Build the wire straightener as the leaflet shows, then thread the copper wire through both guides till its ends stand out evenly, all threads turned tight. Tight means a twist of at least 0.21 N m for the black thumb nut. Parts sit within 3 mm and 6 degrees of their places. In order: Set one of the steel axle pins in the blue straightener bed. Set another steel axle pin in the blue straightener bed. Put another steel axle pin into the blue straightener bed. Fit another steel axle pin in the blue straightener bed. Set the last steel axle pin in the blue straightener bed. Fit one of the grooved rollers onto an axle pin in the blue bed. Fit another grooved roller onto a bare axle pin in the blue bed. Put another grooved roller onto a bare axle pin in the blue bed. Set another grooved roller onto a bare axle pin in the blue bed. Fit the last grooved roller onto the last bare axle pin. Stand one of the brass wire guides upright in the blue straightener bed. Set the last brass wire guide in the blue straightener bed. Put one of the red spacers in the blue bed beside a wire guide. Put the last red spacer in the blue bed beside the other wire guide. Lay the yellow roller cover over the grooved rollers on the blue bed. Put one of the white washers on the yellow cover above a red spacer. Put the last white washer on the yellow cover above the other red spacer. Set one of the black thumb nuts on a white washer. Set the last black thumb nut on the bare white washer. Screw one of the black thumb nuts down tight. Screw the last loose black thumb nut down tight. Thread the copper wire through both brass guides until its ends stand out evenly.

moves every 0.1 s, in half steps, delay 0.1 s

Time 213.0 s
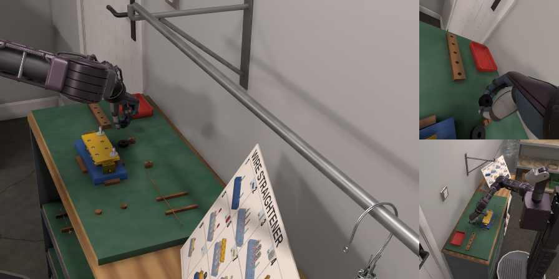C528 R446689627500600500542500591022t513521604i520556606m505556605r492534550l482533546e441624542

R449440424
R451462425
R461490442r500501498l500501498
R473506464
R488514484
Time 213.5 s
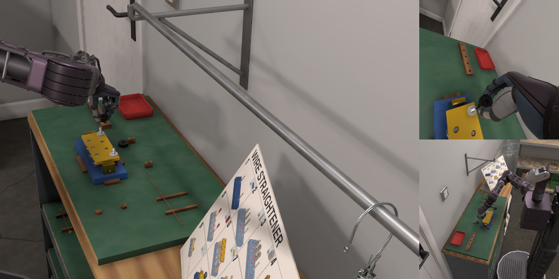C528 R436681612500600500543500591022t513521604i520556606m505556605r492535548l482535543e437620526

R495510496
Rr499501499
hold
R497500500
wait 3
R496500502
R496502502
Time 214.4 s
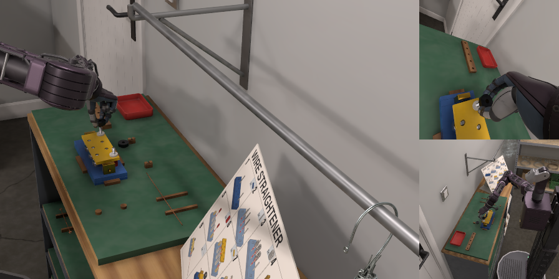C528 R436683611500600500542500591022t513521604i520556606m505556605r491535547l482535543e437621526

R496506502
R496508502
R497510500
R499508502
R499508502
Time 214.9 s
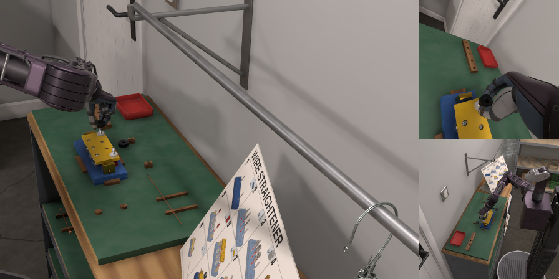C528 R436685611500600500542500591022t513521604i520556606m505556605r491535547l482535543e437622526

R497508500
hold
hold
hold
R497502500
R499504502
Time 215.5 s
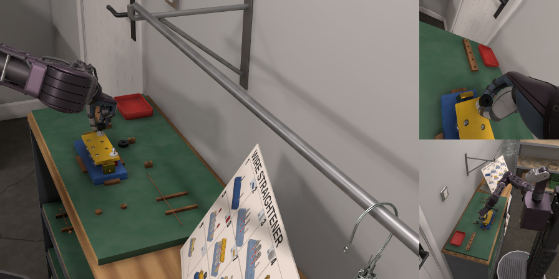C528 R436686611500600500542500591022t513521604i520556606m505557605r491535547l482535543e437622526

R499506502
R497506500
hold
hold
hold
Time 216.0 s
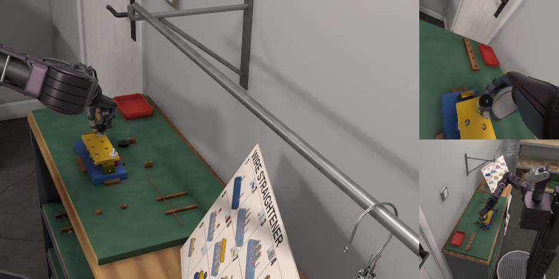C528 R436687611500600500542500591022t513521604i520556606m505557605r491535547l482535543e437623526

R497500500t500508498i500495498m500495498
R497502500t500503500i500498500m500498500
Rt500499500i500501500m500501500
R497498500t500497500i499503500m500503500
R497488500t500495500i499505500m500505500
R500476503500496500500t500499500i499500500m500499500
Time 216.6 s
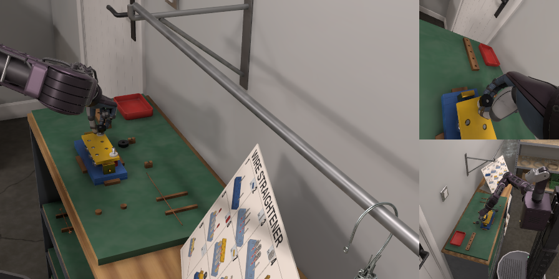C528 R435688611500600500542500591026t513520604i520558606m505559605r491535547l482535543e437623526

R506470505500488500500t500496500i500506500m500504500r500500501l500500501
R513474509500476500500r500498503l501498502
R526484512500458500500r500499505l500498504e508460509
R535494517500444500500i500501500r500499503l500499503e515448526
R540502519500438500500r500500502l500500502e518450540
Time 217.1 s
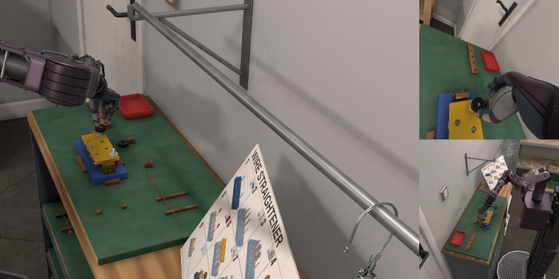C528 R439682613500600500522500598036t513515604i520564606m505564605r491534550l482533546e438615528

R540508519498440499500r500501503l501500501e516478540
R540520519500442497500l501500501
R537540519500440500500r500501503l500500501
R531548516502446501500r500500502l500500501
R521542513502460501500l500500501
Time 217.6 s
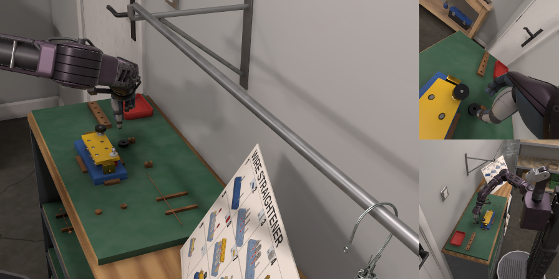C528 R450689617500600499467501595036t513515604i520564606m505564605r491535554l482533548e441619539

R510526506501478498500l501500501
R500514503r500499501l501500501
R497506500l500500501
Rl500500501
Rl500500501
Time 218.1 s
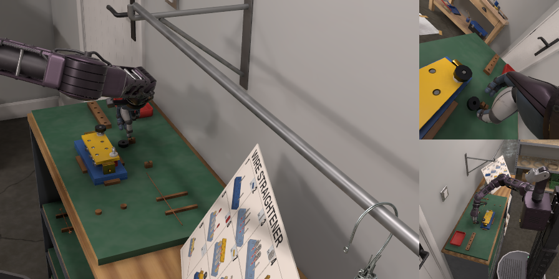C528 R452693618500600500458500591036t513515604i520564606m505564605r491534556l482533549e441623542

R499500502
hold
R497500500500498500500
R497498500
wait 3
R493506499
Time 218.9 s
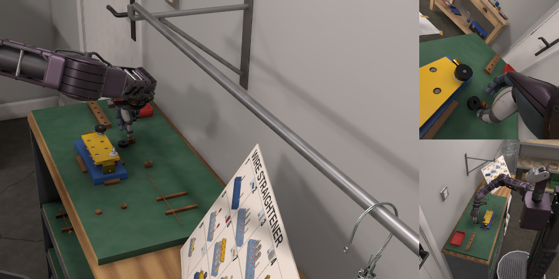C528 R452693618500600500458500591036t513515604i520564606m505564605r491534556l482533550e441623542

R489514498
R485520495
R487520497
R491524498
R494528500
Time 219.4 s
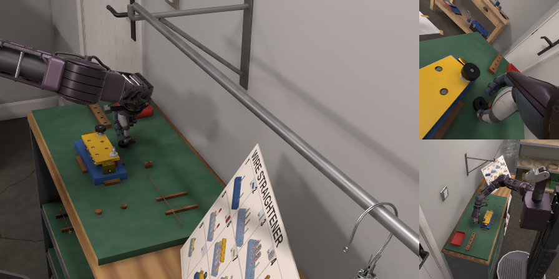C528 R450699617500600500458500591036t513515604i520564606m505564605r491534556l482533550e441626542

R497522500
R497514500
hold
hold
hold
